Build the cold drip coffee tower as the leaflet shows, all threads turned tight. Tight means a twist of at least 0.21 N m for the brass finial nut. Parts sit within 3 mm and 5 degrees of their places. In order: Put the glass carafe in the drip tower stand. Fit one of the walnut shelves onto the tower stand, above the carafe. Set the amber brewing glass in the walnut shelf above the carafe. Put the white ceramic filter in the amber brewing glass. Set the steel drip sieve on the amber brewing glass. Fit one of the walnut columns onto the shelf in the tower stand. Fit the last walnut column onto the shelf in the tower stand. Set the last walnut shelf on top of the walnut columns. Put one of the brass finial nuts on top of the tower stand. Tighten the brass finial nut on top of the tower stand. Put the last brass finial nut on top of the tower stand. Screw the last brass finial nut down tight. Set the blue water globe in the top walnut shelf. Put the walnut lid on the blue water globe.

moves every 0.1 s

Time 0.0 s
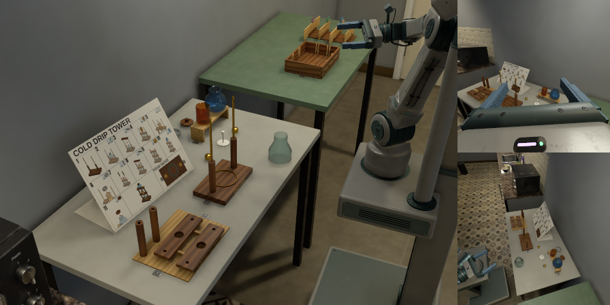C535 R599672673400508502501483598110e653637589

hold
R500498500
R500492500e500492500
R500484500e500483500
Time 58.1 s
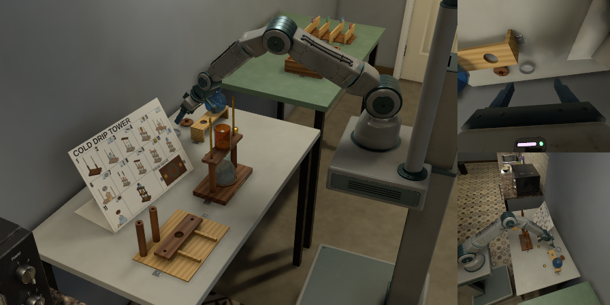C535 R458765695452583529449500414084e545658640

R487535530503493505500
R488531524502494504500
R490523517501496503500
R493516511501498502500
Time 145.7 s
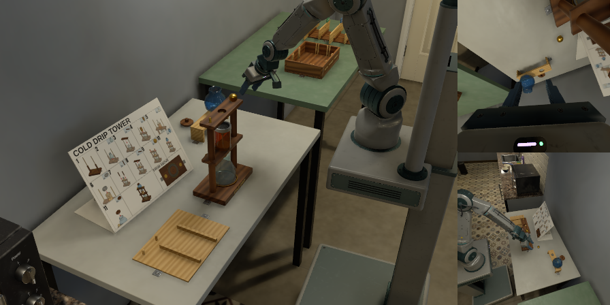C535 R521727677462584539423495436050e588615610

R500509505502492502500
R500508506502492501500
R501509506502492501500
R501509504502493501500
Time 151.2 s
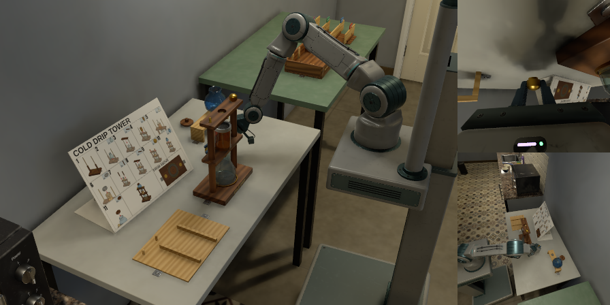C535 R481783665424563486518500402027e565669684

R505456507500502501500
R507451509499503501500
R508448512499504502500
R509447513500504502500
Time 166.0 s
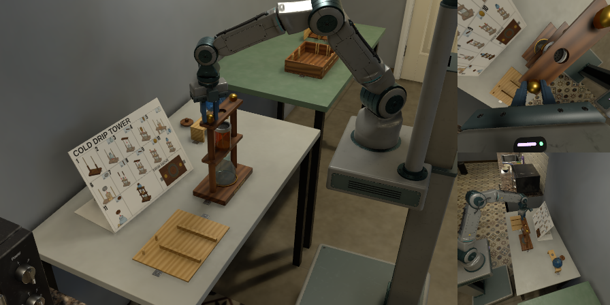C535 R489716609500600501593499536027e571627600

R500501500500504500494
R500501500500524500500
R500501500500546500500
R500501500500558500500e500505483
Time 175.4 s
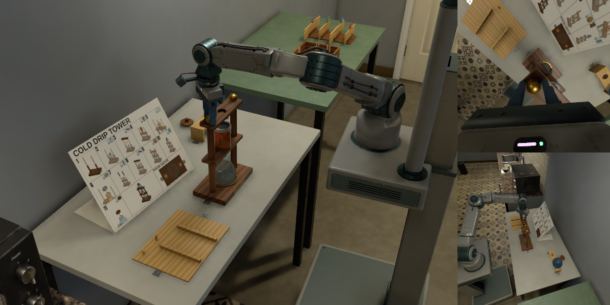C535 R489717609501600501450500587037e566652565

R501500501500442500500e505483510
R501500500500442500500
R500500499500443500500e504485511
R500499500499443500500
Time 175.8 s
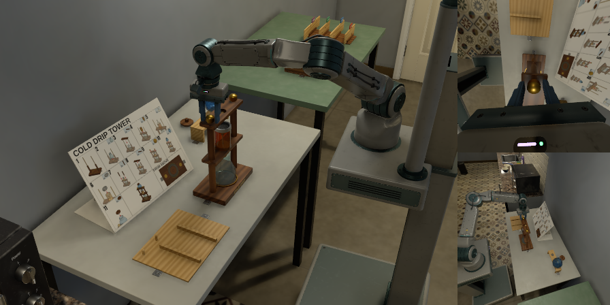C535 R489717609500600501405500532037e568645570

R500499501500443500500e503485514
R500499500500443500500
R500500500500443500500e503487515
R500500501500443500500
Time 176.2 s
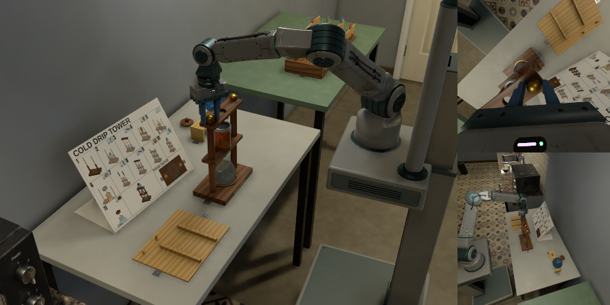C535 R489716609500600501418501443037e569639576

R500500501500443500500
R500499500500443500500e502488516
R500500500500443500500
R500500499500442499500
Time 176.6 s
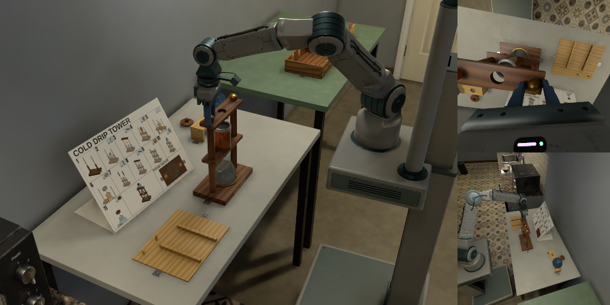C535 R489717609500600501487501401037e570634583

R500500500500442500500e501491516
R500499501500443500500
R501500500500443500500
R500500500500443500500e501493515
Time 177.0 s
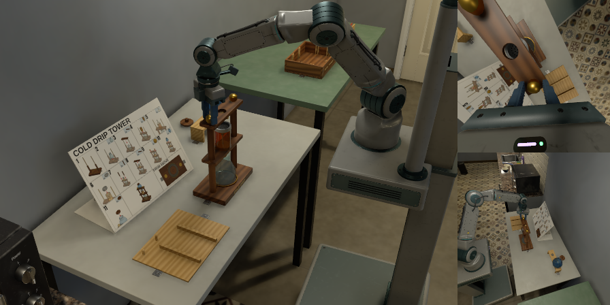C535 R489717609500600501565501424037e571630591

R500500501500443500500
R500500500500443500500
R500499500500443500500e500495515
R501500500500443499500
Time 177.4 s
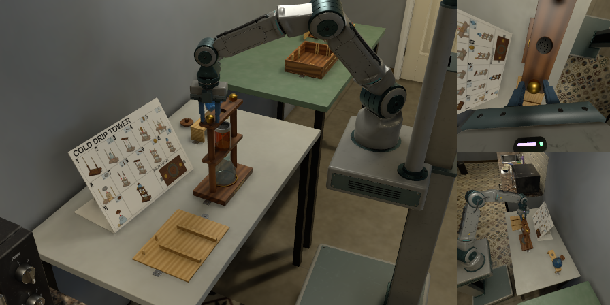C535 R489717609500600501600500496037e571627597

R500500500500443500500
R500500500499443500500e500496514
R500499501500447500479
R500499500500466500500
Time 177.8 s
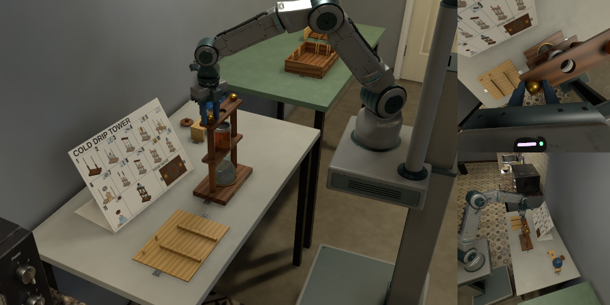C535 R489717609500600501572499569028e571626603

R500500500500487500500
hold
R501500500500504500500
R501500500500522500500
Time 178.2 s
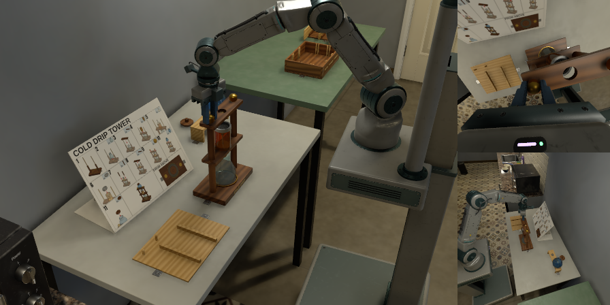C535 R489717609500600501565499576027e571626604

R501500500500542500500
R501500500500553500500e500504485
R501500500500555500500
R500500500500555500500
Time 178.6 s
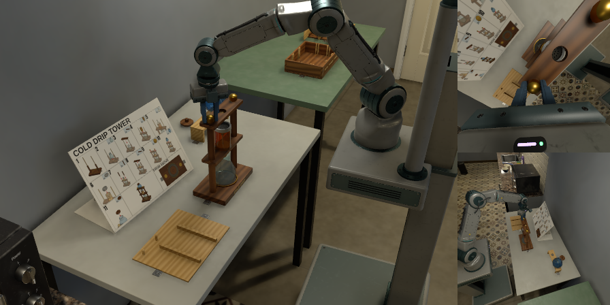C535 R489717609500600501598500518027e571627599

R500500500500555500500e500505484
R500500500500555500500
R500500500500554500500
R500500500500554500500e499507484
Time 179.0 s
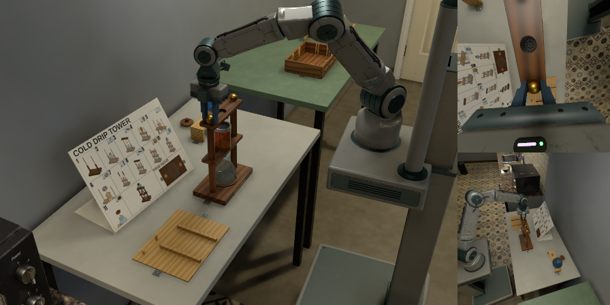C535 R489717609500600500582500443027e571629593

R500500500500555500500
R500500500500555500500
R500500500500555500500e498509483
R500500500500555500500
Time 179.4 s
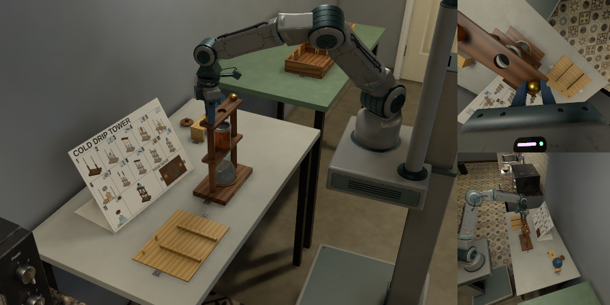C535 R489717609500600500516500401027e570632586

R500500500501555500500
R500500501500555500500e497512484
R500500501500555500500
R500500501500555500500
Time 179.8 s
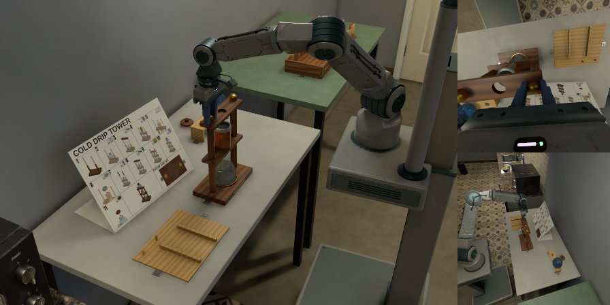C535 R489717609500600501441500419027e570637579

R500500501500552500500e496513484
R500500501500542500500
R500500501501530500500
R500500501501516500500
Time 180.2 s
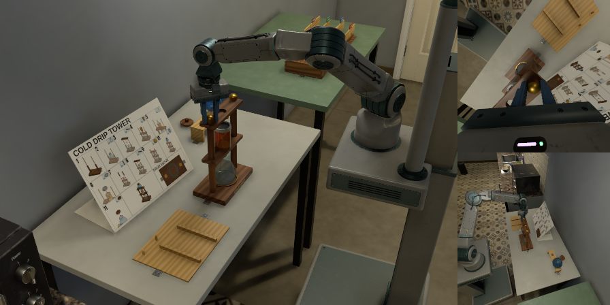C535 R489717609500600501405500468027e569641574

hold
hold
hold
hold
R500500501500507500500
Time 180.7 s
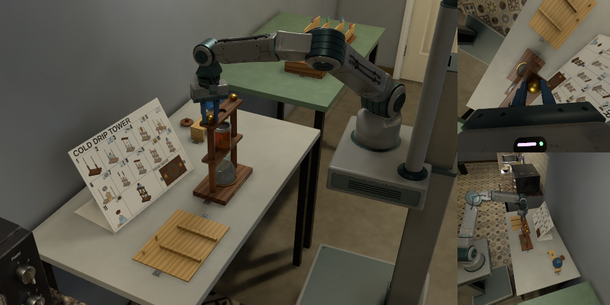C535 R489717609500600501404500473027e569641573

R500500501500513500500
R500500501500516500500
R500500501500517500500
R500500501500518500500
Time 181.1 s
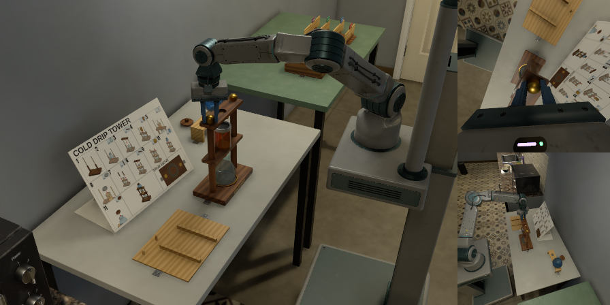C535 R489717609500600501400500494027e568643572

R500500501500517500500e498508494
R500500501500517500500
R500500501500517500500
R500500501500517500500
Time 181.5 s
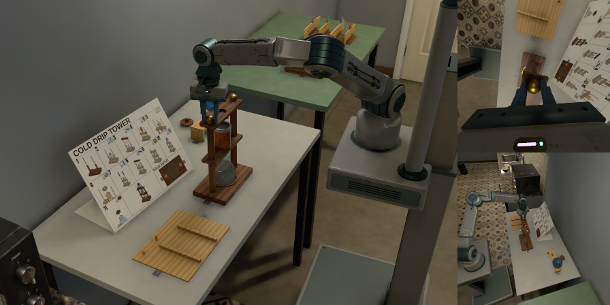C535 R489717609500600501402500518027e568645570

R500500501500517500500
R500500501500513500500
R500500500500499500500
hold
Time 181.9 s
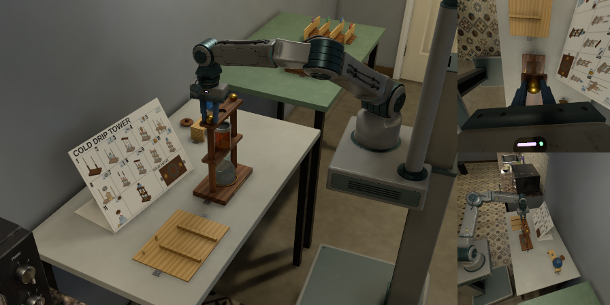C535 R489717609500600501405500531027e567646570

hold
hold
hold
R500500501500503500500
R500500501500506500500
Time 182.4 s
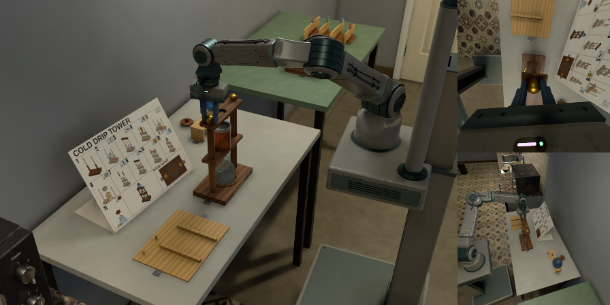C535 R489717609500600501404500530027e567646570

R500500501500506500500
hold
hold
R500500500500501500517
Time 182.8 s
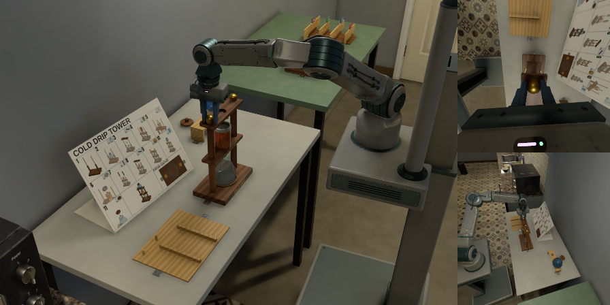C535 R489717609500600501406500533027e567646570

hold
hold
R500500500500501500500
hold
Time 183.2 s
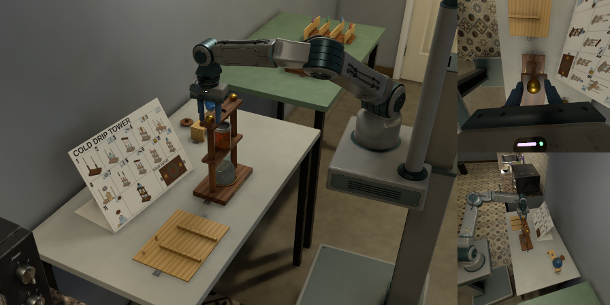C535 R489717609500600501406500534044e567646570

hold
R500498500
R500495500
R500489502
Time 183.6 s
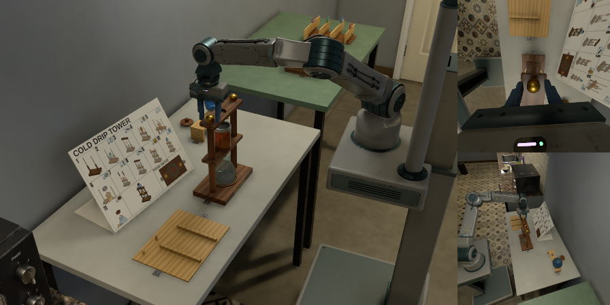C535 R489715609500600501406500534044e568646570

R501484504500499500500
R501480511501497500500
R502479519502494500500
R502483531504490500500e496495511
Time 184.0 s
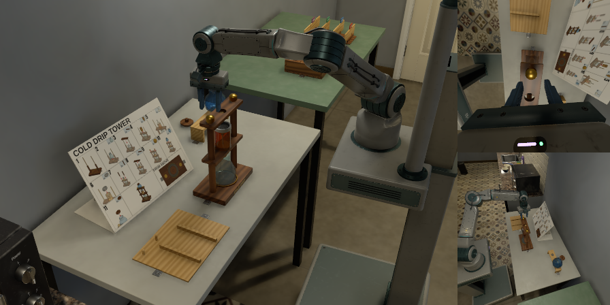C535 R489707614500600503404499528044e568643573

R502488542506487500506
R500494552509486500500
R499497558513485501505
R498498561516484503500e495500507
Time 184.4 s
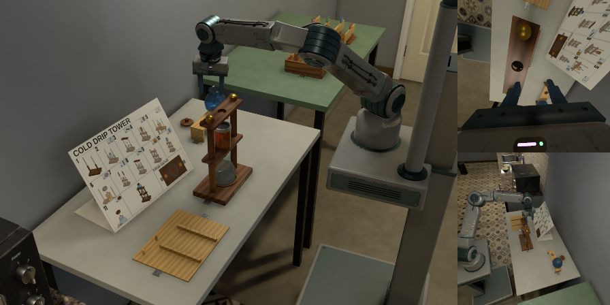C535 R489705637497598517400496507055e566641578

R498497561517484504506e496501504
R497496561518484504500
R496497562519485504506
R496496562519485505500
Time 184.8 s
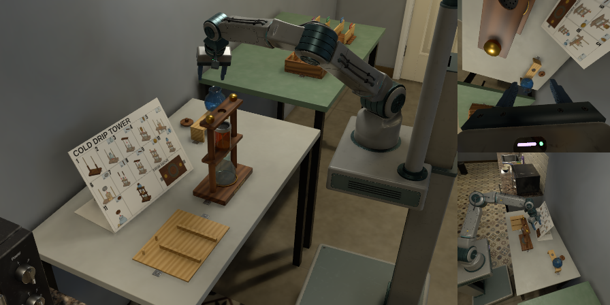C535 R488703662486591540402492483067e564641581

R495495561519484505506
R495495561519484505500
R495496560519484505505
R496497558519485505500
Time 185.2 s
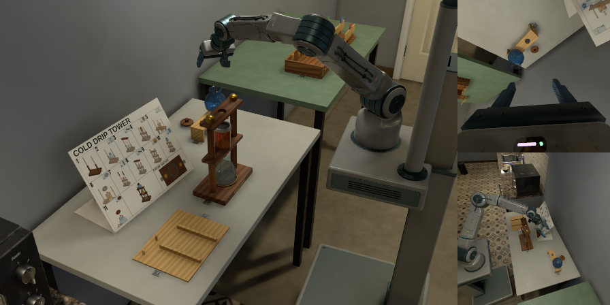C535 R486702687469576557409494459078e563638589

R497500556517485505503
R499508551514486504500
R503517545511487504500
R506526534508489503500
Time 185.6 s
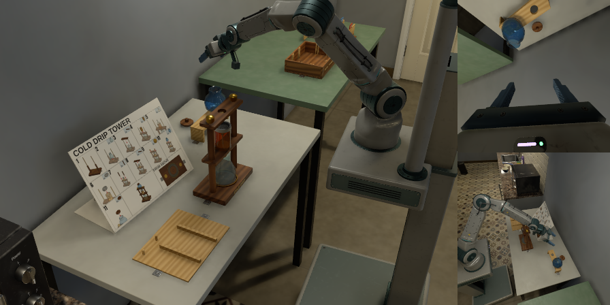C535 R487707708454563562419500441081e564631608

R509531526505491502500
R511536520502491501500
R512540519501491501500e514497566
R513543519500491501500e509506562
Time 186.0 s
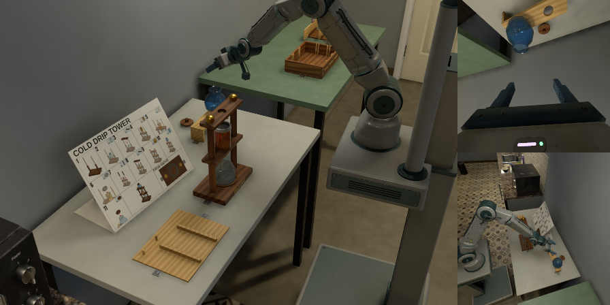C535 R492722717446560559427501431081e570627634

R512548517499491501500e506513560
R512546517499491501500e505518556
R511541517500492501500e504520547
R508533514500494500500
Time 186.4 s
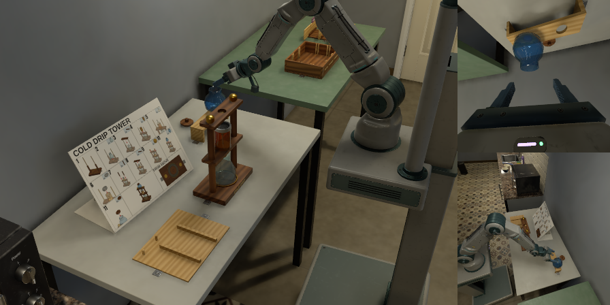C535 R497741724439560551436500423081e572633656

R504524510500496500500
R501515507
R499509505500499500500
R498504503
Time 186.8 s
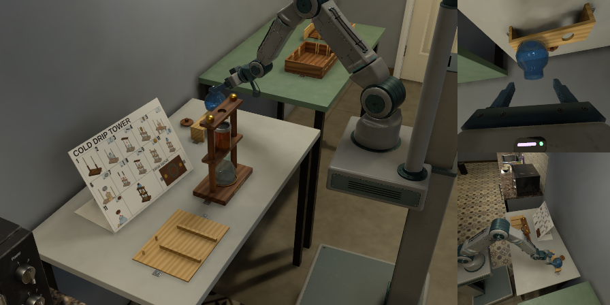C535 R497747727437560550438500421081e571639664

hold
hold
R500500500
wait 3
R498501501
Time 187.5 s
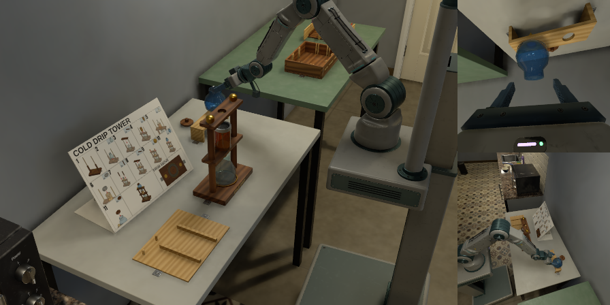C535 R497747727437560550438500421081e571639664

R496503502
R492507506
R489511509
R486514511
